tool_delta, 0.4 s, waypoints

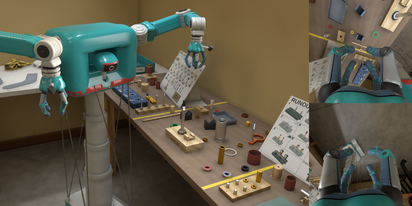R -335 449 1017, -1 100 1, -87 -1 49, 49, tips 0 -31 123, 31 0 123, 0 31 123, -31 0 123. L 224 446 1629, 0 100 0, 5 0 -100, 40, tips 0 27 123, 27 0 123, 0 -26 123, -27 0 123. Base. Camera 771, 1 38 93, 100 -3 0

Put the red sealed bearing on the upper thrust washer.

R499499500500500500501t500500500i500500500m500500500r500500500 L499499500t500500500i500500500m500500500r499500500 B509493621
